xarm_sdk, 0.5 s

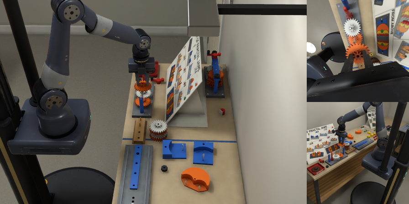R 409 189 967, 0 0 -100, 100 6 0, 30. Base. Camera 527 -1120 2022, -4 75 -67, 100 4 -2
arm.set_servo_cartesian([408.6, 188.7, 967.2, 179.7, 0.1, 93.2])
arm.set_gripper_position(234)
base.move(0.0, 0.0, 0.0)

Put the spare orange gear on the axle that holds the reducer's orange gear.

arm.set_servo_cartesian([403.6, 218.3, 946.7, 180.2, -0.4, 92.7])
arm.set_gripper_position(158)
base.move(0.1, 0.0, 0.0)
